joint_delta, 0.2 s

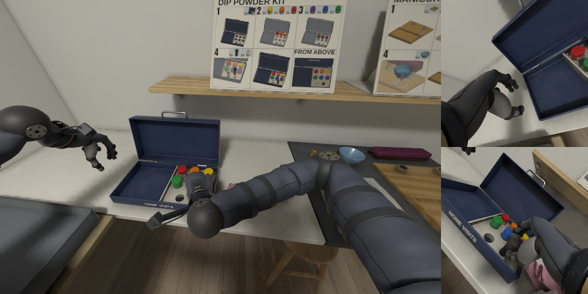R joints 82 14 -97 124 19 -97 97, 471 60 68, 40 8 -91, 90 17 41, 29, tips 14 24 124, 24 69 125, 7 69 125, -10 43 56, -22 42 51. L joints 76 70 -58 107 72 -77 30, 550 349 152, 0 0 -100, -100 8 0, 41, tips 15 -19 125, 24 -75 126, 7 -75 126, -10 -40 66, -22 -39 60. Torso joints 570. Base. Head -4 36. Camera 137 -6 496, 80 -6 -59, -7 -100 0

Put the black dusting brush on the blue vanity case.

R500500500500500500500503t500498500i500502500m500501500r500499501l501499500 L500500500500500500500501t500501500i500499500m500500500r500500500l500500500 B500500500
